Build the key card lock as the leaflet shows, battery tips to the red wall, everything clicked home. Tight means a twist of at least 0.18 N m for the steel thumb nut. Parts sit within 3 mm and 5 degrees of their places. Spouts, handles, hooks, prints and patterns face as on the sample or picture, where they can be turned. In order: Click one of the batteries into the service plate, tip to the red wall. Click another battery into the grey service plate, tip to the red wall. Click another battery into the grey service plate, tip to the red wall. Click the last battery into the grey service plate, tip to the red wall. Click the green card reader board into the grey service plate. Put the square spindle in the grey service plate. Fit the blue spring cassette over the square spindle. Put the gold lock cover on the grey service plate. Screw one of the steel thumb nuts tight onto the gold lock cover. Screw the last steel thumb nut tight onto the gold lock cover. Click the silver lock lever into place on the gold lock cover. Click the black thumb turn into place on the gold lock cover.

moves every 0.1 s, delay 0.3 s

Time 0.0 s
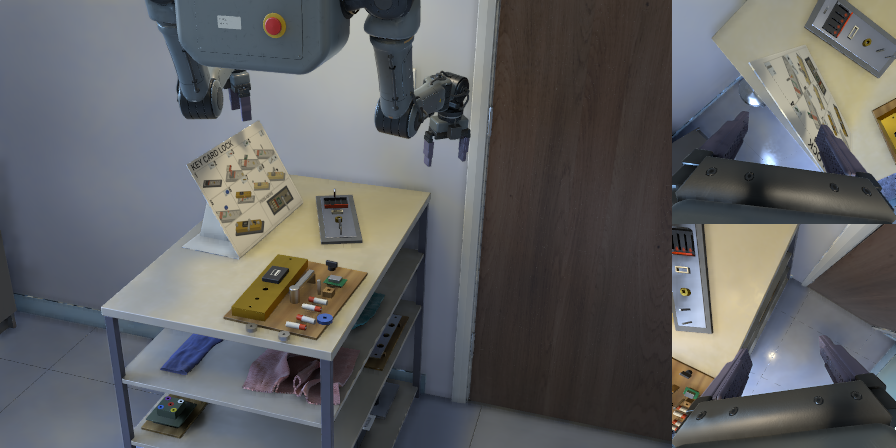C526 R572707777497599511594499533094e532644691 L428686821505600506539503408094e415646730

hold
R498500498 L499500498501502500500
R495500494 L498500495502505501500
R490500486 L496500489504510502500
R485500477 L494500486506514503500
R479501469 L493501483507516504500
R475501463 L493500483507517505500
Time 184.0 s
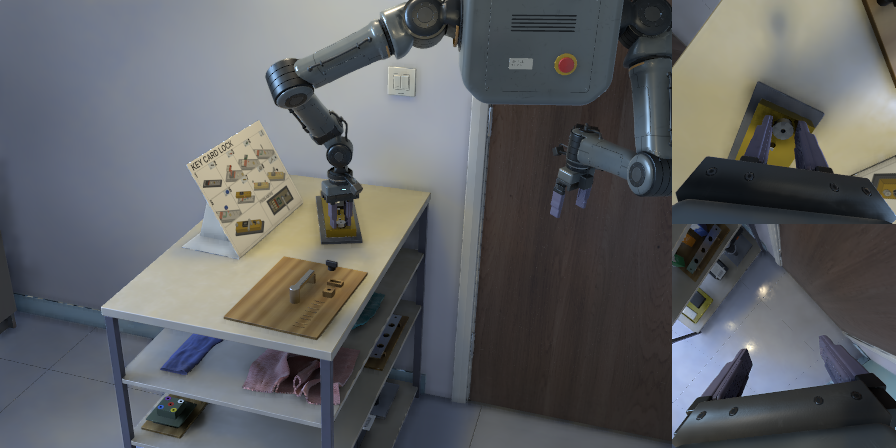C526 R656737760494599510582499557094e673673669 L500750768501600500409500458033e470634716

L500500500500464501500
L500500500500479501500e508510490
L500500500
hold
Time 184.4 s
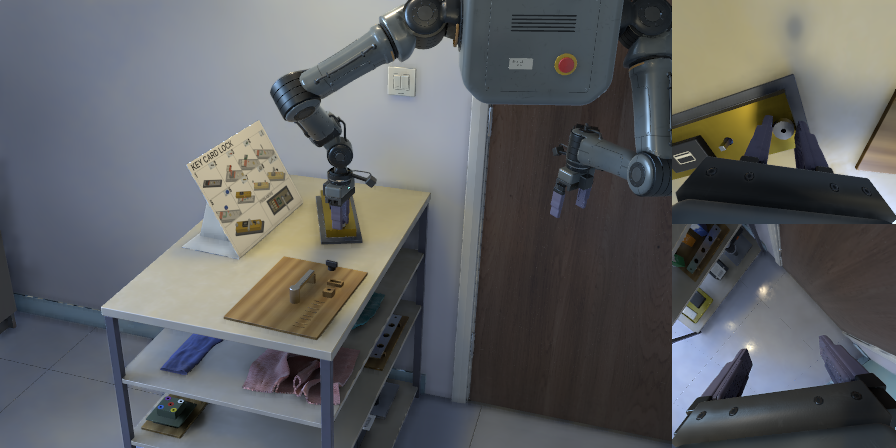C526 R656737760494599510582499557094e673673669 L500750767501600500464500407033e474640710

L499500501500500500490
hold
hold
hold
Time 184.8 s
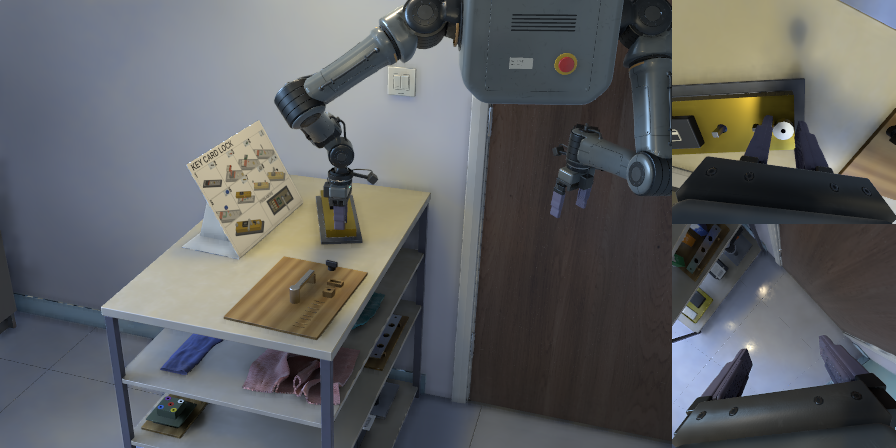C526 R656737760494599510582499557094e672672669 L500750767500600500482500402033e476642707

L501500500500503500500
L501500500500516500500
L501500500500530500500
L501500499500542500500
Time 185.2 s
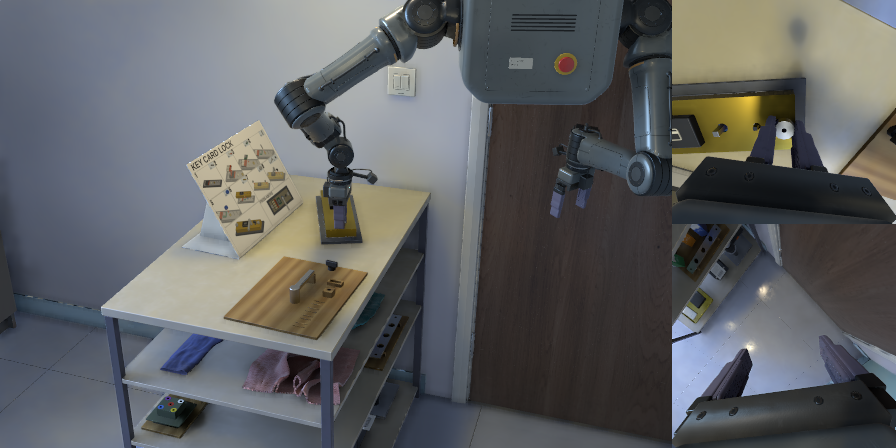C526 R656737760494599510582499557094e673672669 L499750768500600500483500401025e476642707

L501500499500550500500
L501500499500553500500
L500500499499554500500
L500500499499554500500
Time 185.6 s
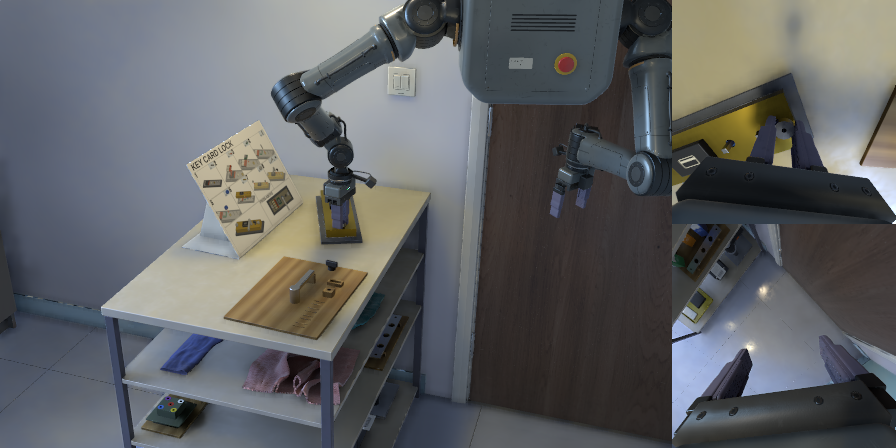C526 R656737761494599510582499557094e673672669 L500750768500600500444500417025e473639711

L500500499500554500500
L500500499500554500500
L499500499499554500500
L499500499499554500500
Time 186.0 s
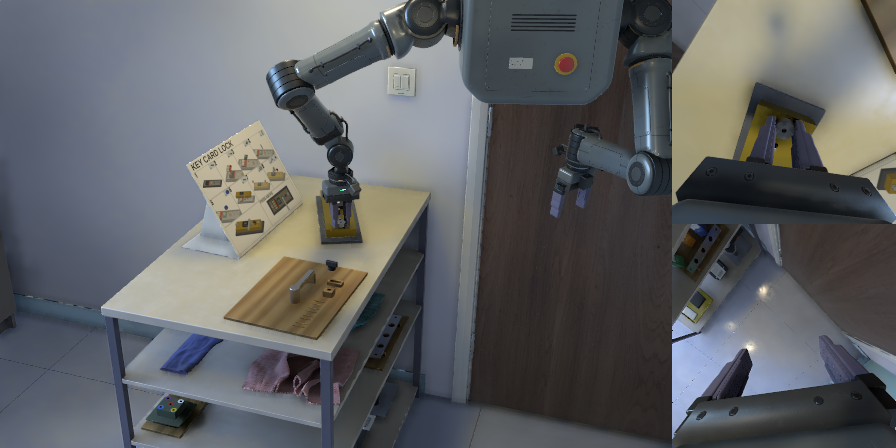C526 R656737761494599510582499557094e673672669 L500750768500600500401500484025e470633717

L499500499500554500500
L499500499500554500500
L498500499500554501500
L498500499500554501500
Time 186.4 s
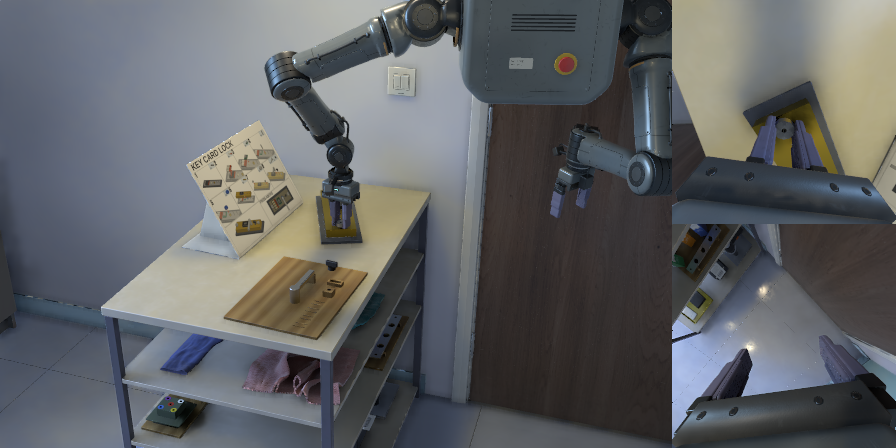C526 R656737761494599510582499557094e673672669 L500750768500600500421500562025e468630722

L498500499500554501500
L498500500500554500500
L498500500500554500500
L498500500500554501500
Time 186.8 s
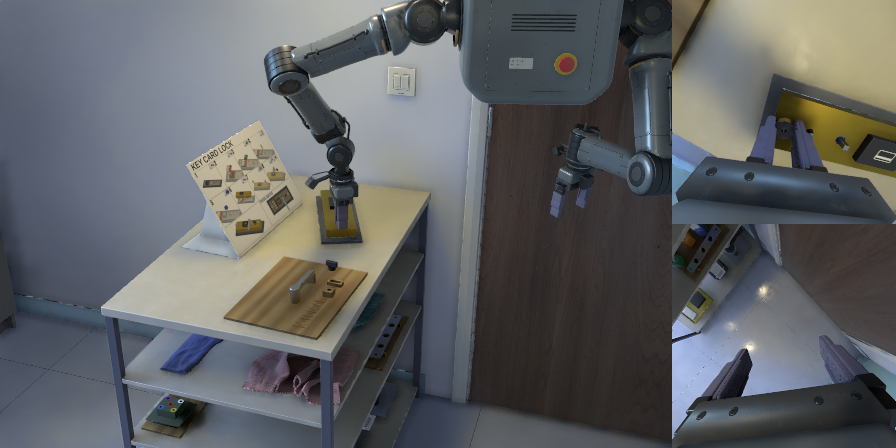C526 R656737761494599510582499557094e673672669 L500750768500600500492500600025e467627725

L498500500500554501500
L498500500500554500500
L499500501500554500500
L499500501500554500500
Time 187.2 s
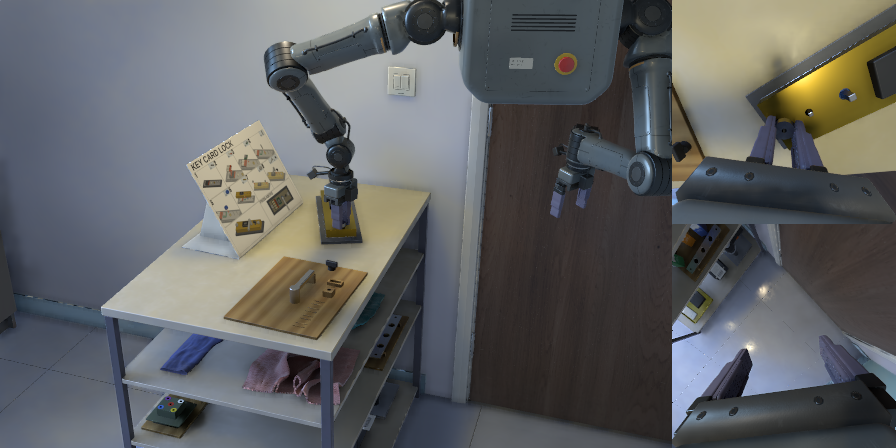C526 R656737760494599510582499557094e673672669 L500750767500600500568500573025e467626727

L499500501501554500500
L499500501501554500500
L499500501500552500500
L500500501500546500500
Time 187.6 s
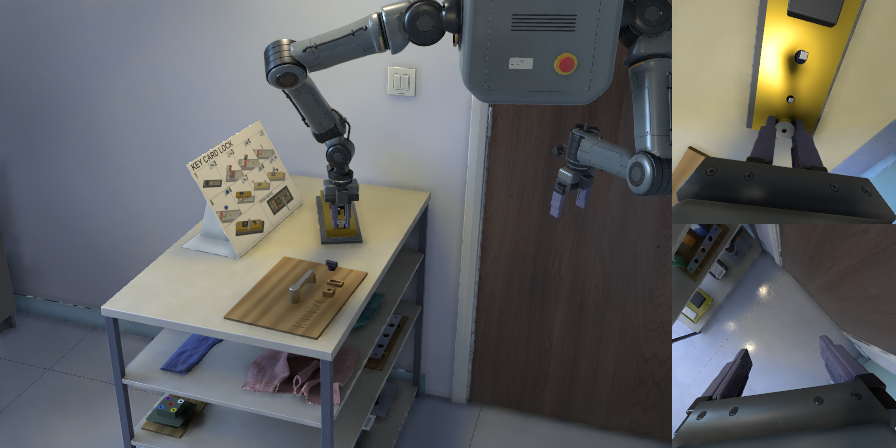C526 R656737760494599510582499557094e673672669 L500750767500600500600500499025e467625729

L500500501500537500508
L500500500500521500500
hold
hold
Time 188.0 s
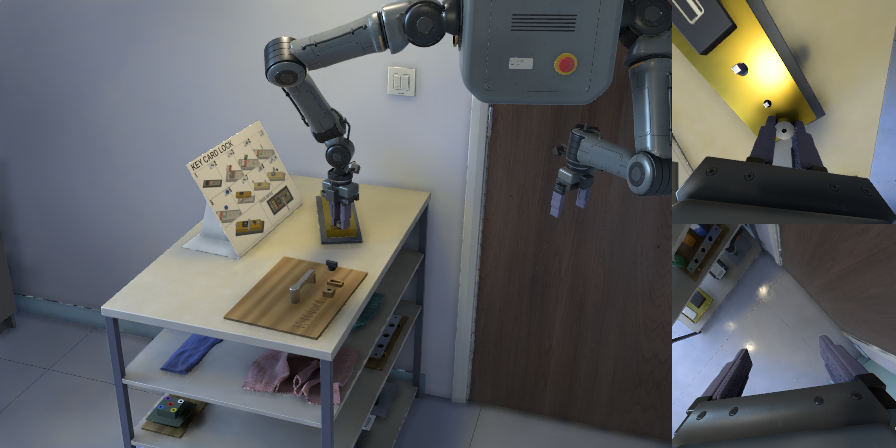C526 R656737760494599510582499557094e673672669 L500750767500600500571500430025e467624730

hold
hold
L500500500500485500500
L500500500500469500500
L500500500500457500500
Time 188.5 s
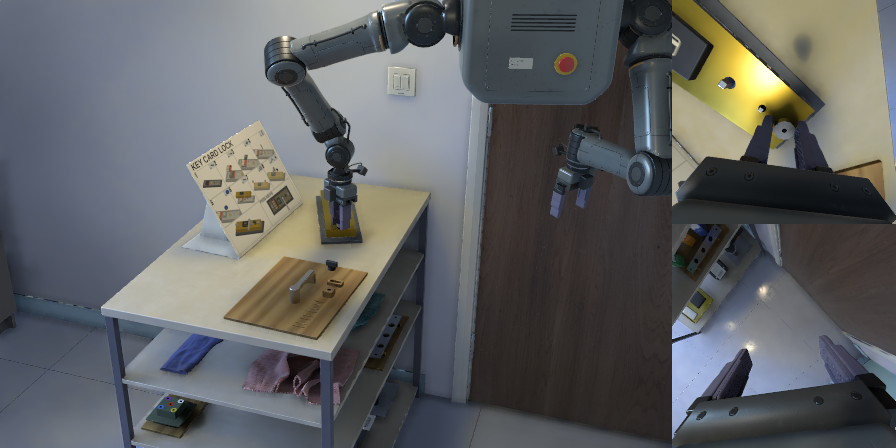C526 R656737760494599510582499557094e673672669 L500750768500600500557500418033e467624730

L500500500500450500500
L500500500500447501500
L500500500500446501500
L500500500500446500500
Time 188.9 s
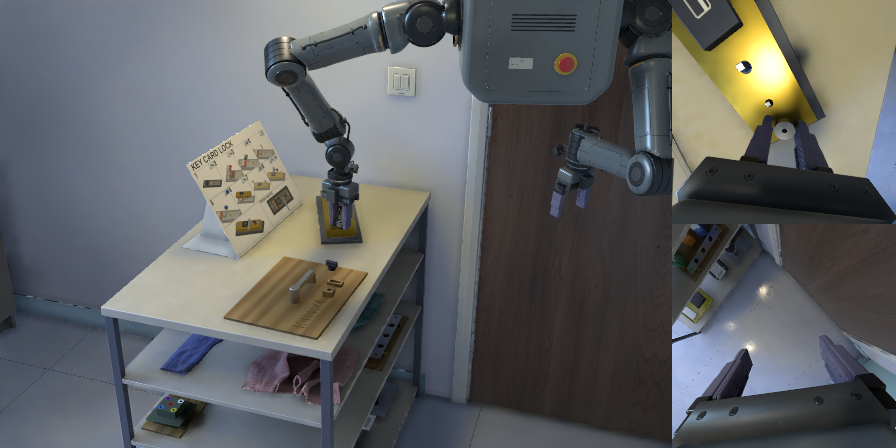C526 R656737760494599510582499557094e673672669 L500750768500600500585500447033e467624730

L500500500500446500500
L500500501500446500500
L501500500500446500500
L500500499500446500500
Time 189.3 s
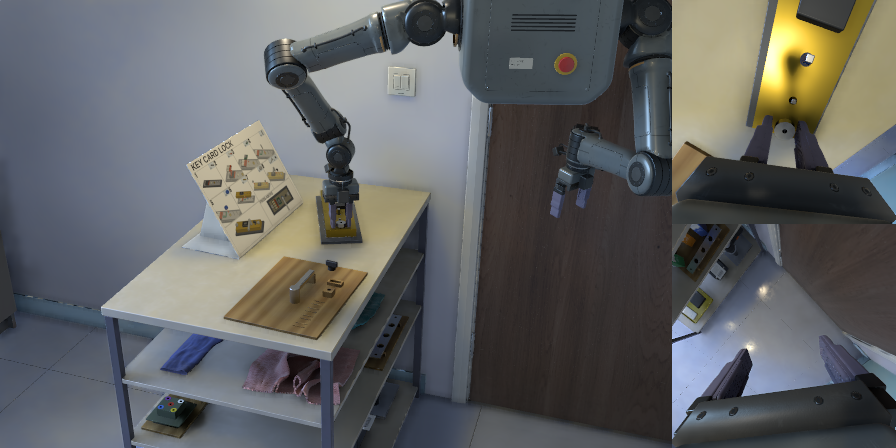C526 R656737760494599510582499557094e673672669 L500750767500600500597500526033e467625728

L500500499500446500500
L500499501500446500500
L500499501500446500500
L500500500500446500500e502506492
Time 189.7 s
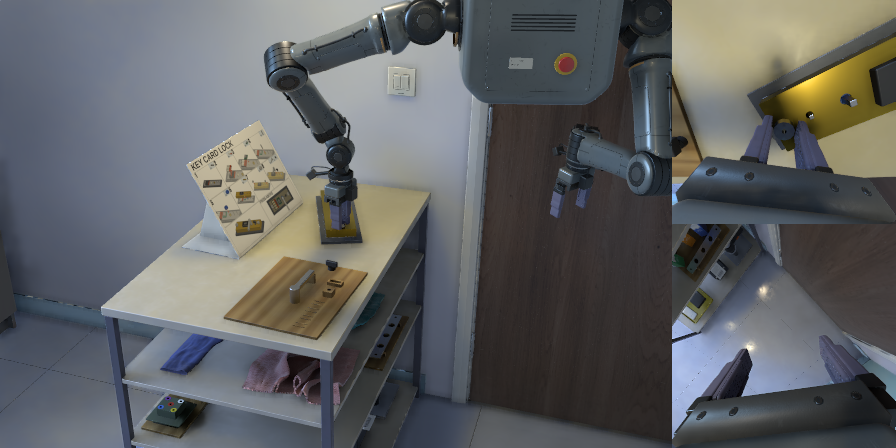C526 R656737760494599510582499557094e673672669 L500750767500600500546500589033e467626727

L500501499500446500500
L500500499500446500500
L500500501500446500500
L501500500500446500500
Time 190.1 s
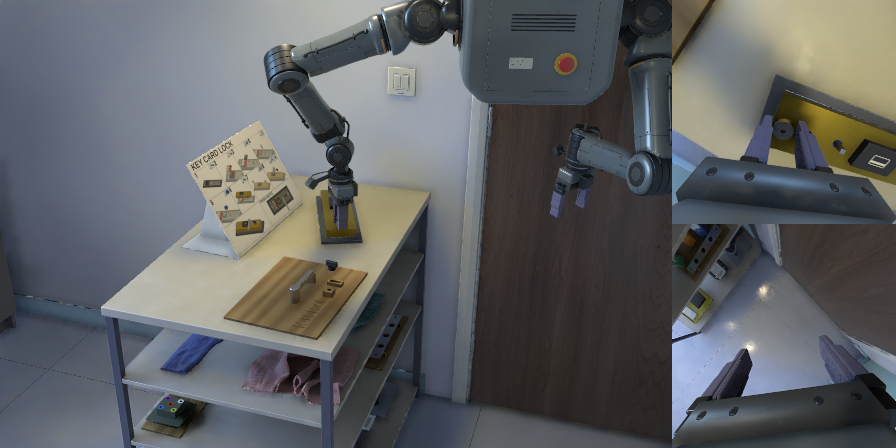C526 R656737761494599510582499557094e672672669 L500750768500600500466500594033e467628724

L500500499500446500500
L500500500500447500500
L500500501500447500500
L501500501500446500500
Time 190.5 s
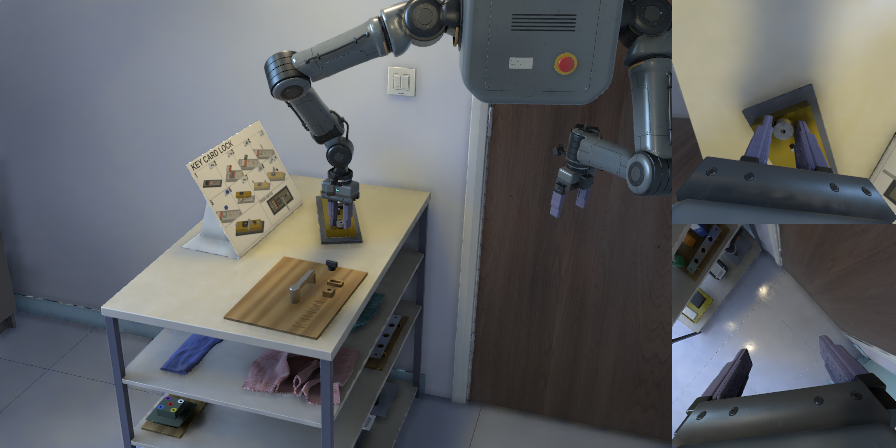C526 R656737760494599510582499557094e672672669 L500750768500600500408500538033e468630721

L500500500500446500500
L500500500500446500500
L500500499500447500500
L500500500500454500500
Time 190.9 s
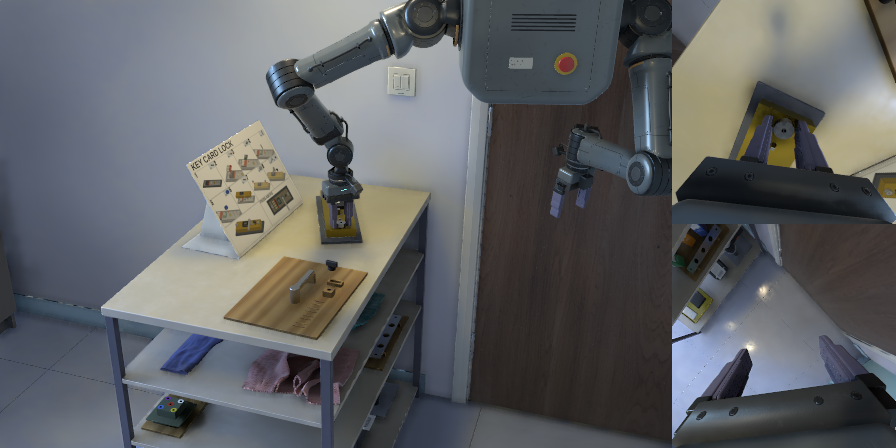C526 R656737760494599510582499557094e672672669 L500750768500600500414500449033e471635714

L500500500500464500500e511515486
L500500500500480500500
L500500499500493500500
hold
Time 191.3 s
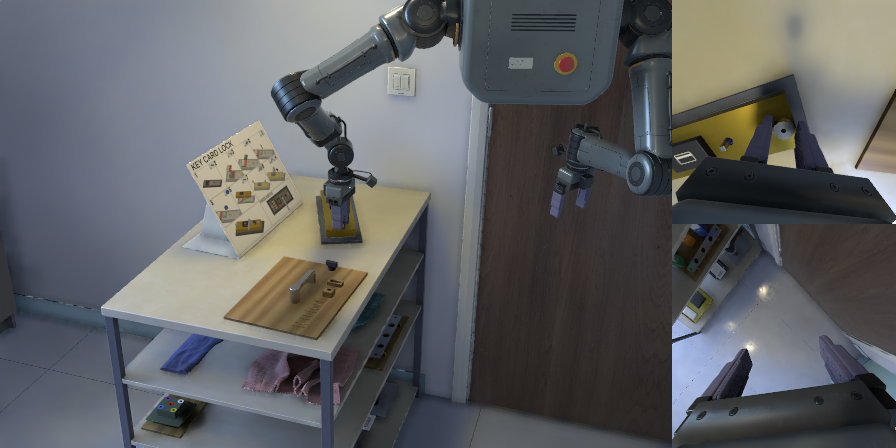C526 R656737760494599510582499557094e672672669 L500750768500600500465500407033e474640709

L500500501500501500490
hold
hold
hold
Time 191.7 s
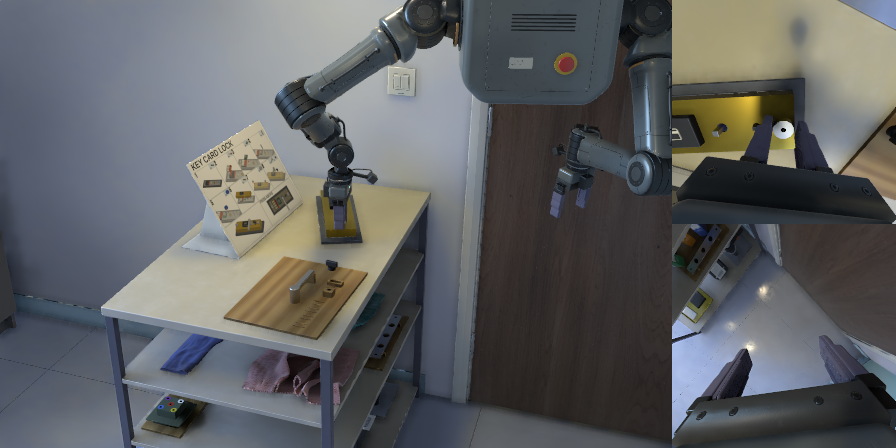C526 R656737760494599510582499557094e672672669 L500750767500600500483500401033e476643707

L500500500500502500500
L500500500500515500500
L500500500500530500500
L500500500500542500500
